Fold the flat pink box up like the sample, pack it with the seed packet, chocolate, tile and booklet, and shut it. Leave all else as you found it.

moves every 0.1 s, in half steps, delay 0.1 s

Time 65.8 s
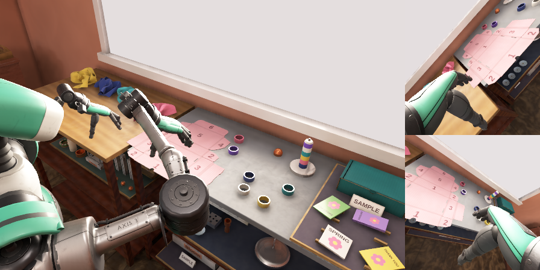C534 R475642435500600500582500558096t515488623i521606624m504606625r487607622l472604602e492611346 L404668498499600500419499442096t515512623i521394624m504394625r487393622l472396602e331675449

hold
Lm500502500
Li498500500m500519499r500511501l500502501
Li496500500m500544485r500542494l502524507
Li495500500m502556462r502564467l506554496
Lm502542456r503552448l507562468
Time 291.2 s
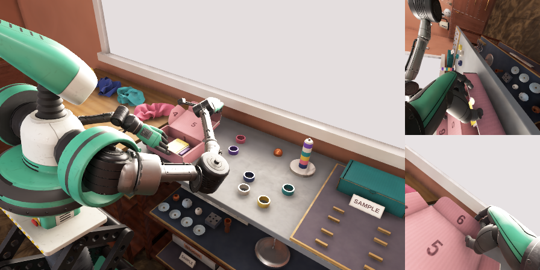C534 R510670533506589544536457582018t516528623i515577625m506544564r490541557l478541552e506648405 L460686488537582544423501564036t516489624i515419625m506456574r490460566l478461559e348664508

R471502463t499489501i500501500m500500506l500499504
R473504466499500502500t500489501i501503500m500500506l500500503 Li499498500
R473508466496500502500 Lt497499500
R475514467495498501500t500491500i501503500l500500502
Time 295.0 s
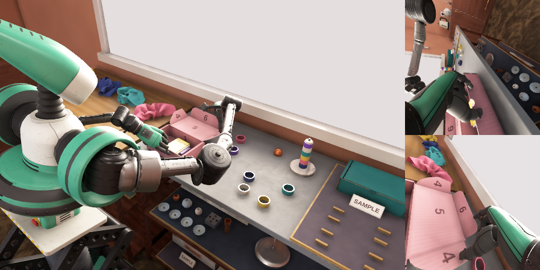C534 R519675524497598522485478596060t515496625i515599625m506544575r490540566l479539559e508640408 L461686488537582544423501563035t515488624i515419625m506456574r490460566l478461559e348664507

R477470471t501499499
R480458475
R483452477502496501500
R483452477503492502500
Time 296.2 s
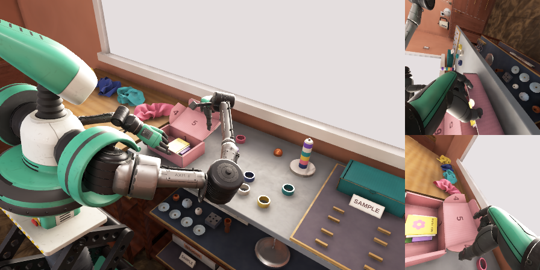C534 R504656504492596528472471592061t516495625i515599625m506544575r490540566l479539559e514637386 L461686488537582544423501563036t515488624i515418625m506456574r490460566l478461559e348664507

R474500465505486503500
R484502475503486502500 L491498504
R493502489 L455484523486496501500
L417468545471490502500
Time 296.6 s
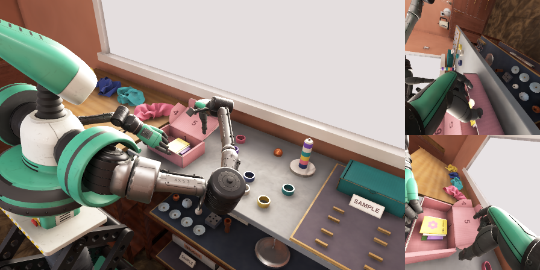C534 R500657497488595530464468588061t516495625i515599625m506544575r490540566l479539559e514637381 L459685488536582543423501563036t515488624i515418625m506456574r490460566l478461559e344662508

L400460567461486503500
L401462580460486505500
L411460587460486505500
L420454592461484503500
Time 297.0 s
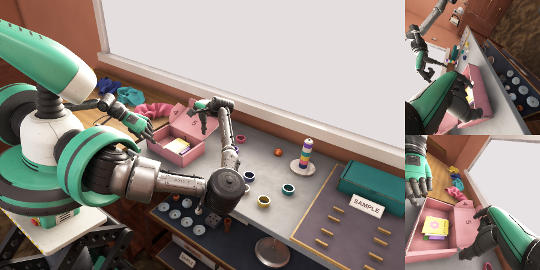C534 R499656497488595530464468588061t516495625i515599625m506544575r490540566l479539559e514637381 L439678502531592524417514553036t515488624i514418625m506456574r490460566l478461559e321645508

L440440597467484502500
L460426599471488502500
L480416599474490501500
R500500500 L499414598477492501500t500503500i501498500
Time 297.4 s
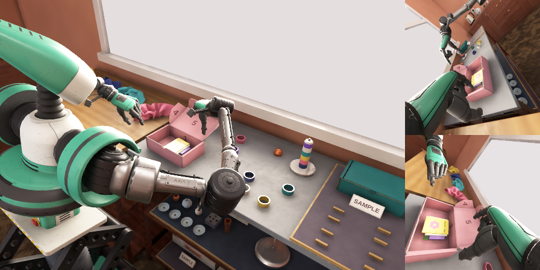C534 R499656497488595530464468588061t516495625i515599625m506544575r490540566l479539559e514637381 L428666521528596505412524540036t515488624i514418625m506456574r490460566l478461559e316638508

L529420590480492502500t500509500i501492500
L559430578485494503500t500514500i500487500e608516548
R501500498502500501500 L591450554489494503500t500514500i500487500e622506544
L610474529493496500500t500501500i500499500e621502534
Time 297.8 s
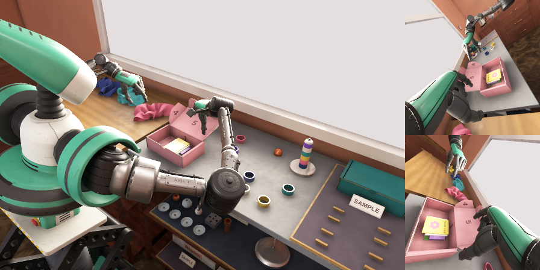C534 R499657497488595530464468588061t516495625i515599625m506544575r490540566l479539559e514637381 L436650538527596493409528532051t515498624i515408626m506456574r490460566l478461559e337641517

L614502498t500502500i500499500
L600526474500498500500t500504500i500496500
L565540459
L533546454
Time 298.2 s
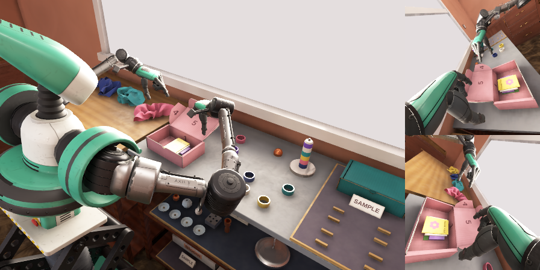C534 R499657497488594530464467587061t516495625i515599625m506544575r490540566l479539559e514638381 L457652537526596490409528530060t515504624i515402626m506456574r490460566l478461559e353643519

L509532468
hold
hold
hold
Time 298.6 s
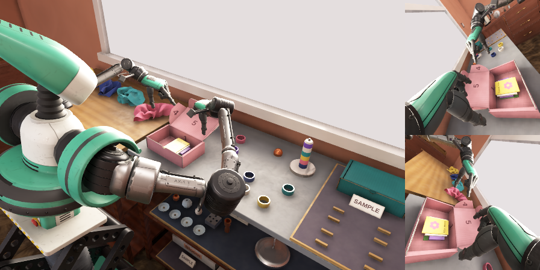C534 R499657497488594530464467587061t516495625i515599625m506544575r490540566l479539559e514638381 L459657532527596491409528530063t515506624i515400626m506456574r490460566l478461559e352646518

hold
hold
R498498499
hold
R498500499
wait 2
R533488535494504499500 L532490532501492503500t500498500i500501500
R567478568489510496500 L564482566500484507500t500493501i500506501m500500499r500500499l501500499
